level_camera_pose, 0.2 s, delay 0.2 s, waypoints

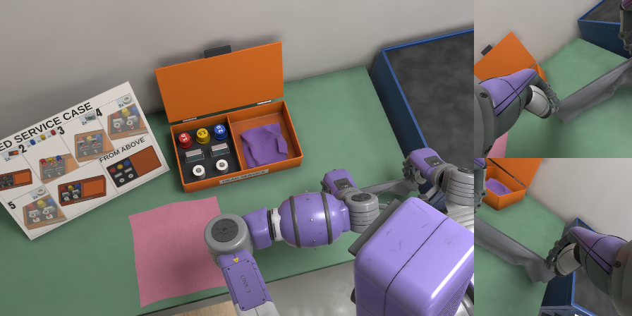R 419 1187 483, -1 100 4, -25 -4 97, 0, tips 16 41 122, 23 54 124, 6 52 123, -10 43 56. L 227 1187 435, -1 100 4, 24 4 -97, 0, tips 15 -41 123, 22 -55 125, 4 -56 125, -13 -50 122. Base. Camera 1300, -2 91 41, 100 3 0
R605797371499600504475496597000t500500500i500500500m500500500r500500500 L557797359499600504524504403000t500500500i500500500m500500500r500500500 B500500500

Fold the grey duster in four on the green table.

R605790371500600502475498597000t500510496i499494497m500496498 L557790359499600503524503403001t501488496i499510496m501505498r500499500
